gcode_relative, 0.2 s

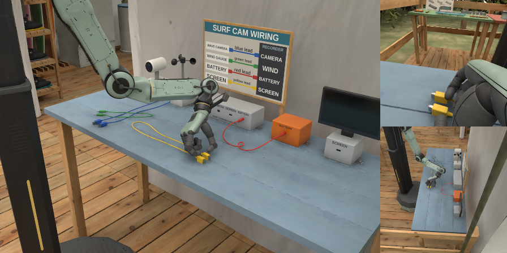R 459 -219 814, 8 -51 -86, -98 -17 1, 17, tips 22 30 129, 24 81 126, 7 52 89, -14 48 79. Base. Camera -167 -1259 1491, 43 80 -42, 88 -48 0

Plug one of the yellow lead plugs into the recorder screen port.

G91 G1 X0.1 Y-0.2 Z-0.9 A0.0 B0.0 C0.0 S12.5
M100 (thumb) 0.0 3.0 0.0
M100 (index) 0.3 -2.4 0.3
